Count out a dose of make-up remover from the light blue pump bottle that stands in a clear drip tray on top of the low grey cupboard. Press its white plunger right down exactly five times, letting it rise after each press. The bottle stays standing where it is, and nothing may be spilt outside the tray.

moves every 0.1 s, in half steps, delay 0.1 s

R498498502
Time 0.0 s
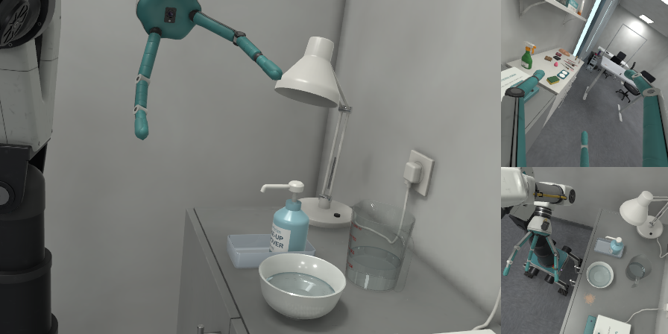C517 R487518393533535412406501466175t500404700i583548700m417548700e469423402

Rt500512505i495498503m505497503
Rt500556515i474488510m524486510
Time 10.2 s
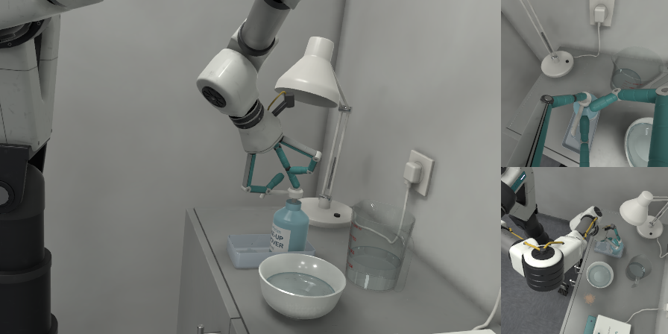C517 R532583497553572545518542411009t500498699i513508646m486508646e509472400

R497496504
R497480504t500503501
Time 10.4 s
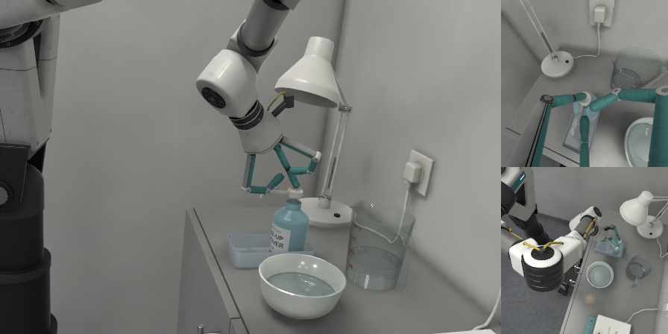C517 R532583497553572545518542411010t500498699i513508646m486508646e509472400

R495466503e485466491
R496466501e485466491
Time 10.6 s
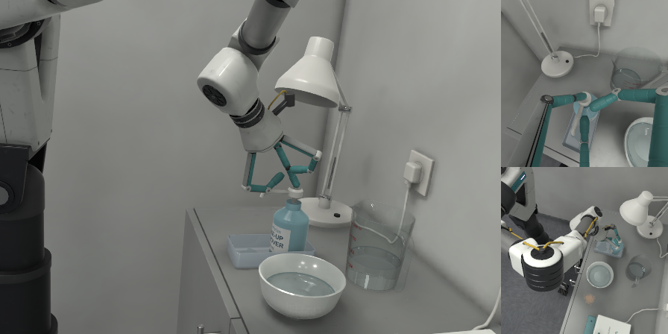C517 R532581497553573544517542411009t500500700i513508646m486508646e508470399

R498474502t500502500
R498490502
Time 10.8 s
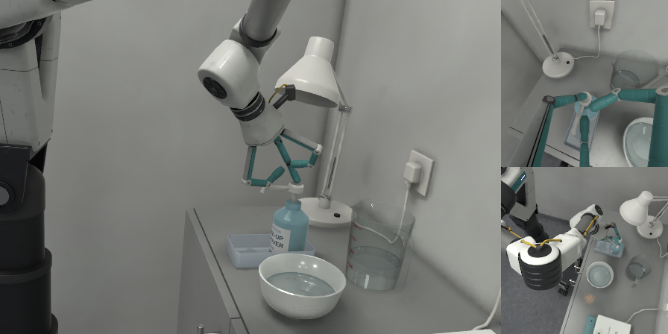C517 R532579497552573544517541411009t500501700i513508646m486508646e507467399

R498510502t500499500
R498528502
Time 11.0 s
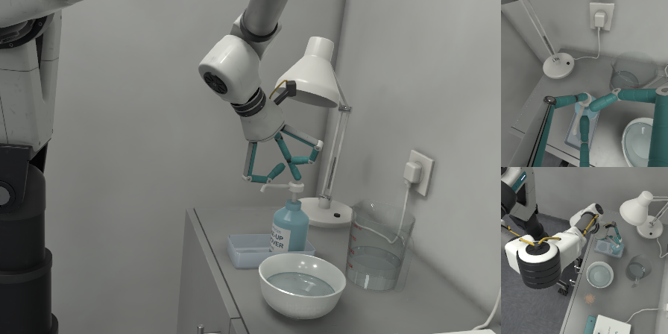C517 R532578497552573544517541411009t500502700i513508646m486508646e507467399

R498542502
R498540502
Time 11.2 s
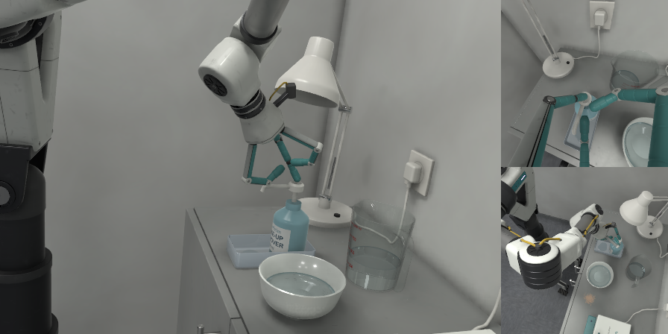C517 R532580497552573544517541411009t500500700i513508646m486508646e508470399

R498536502e511528506
R498526502
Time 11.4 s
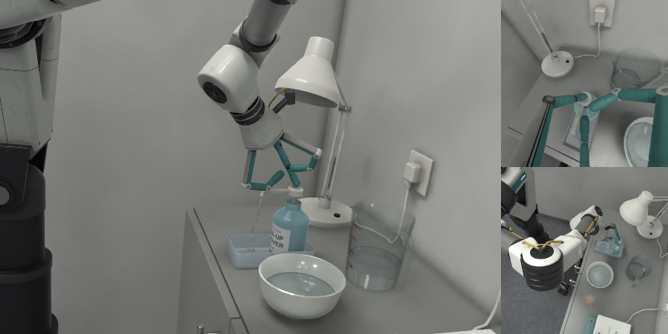C517 R532583497553572544518542411008t500500700i513508646m486508646e509472399

hold
R497514504t500501500
